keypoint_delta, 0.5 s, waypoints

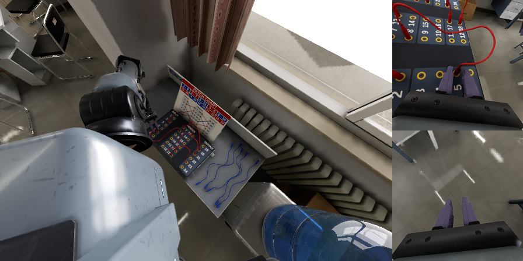R -430 924 -144, -51 86 -9, -29 -7 96, 24. L -290 872 351, 34 63 -69, -86 -8 -50, 24. Base. Head 74 69. Camera 1745, 0 93 36, 100 0 0

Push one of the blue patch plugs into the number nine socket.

R500500500 L469324563500500501500500501 B500500500
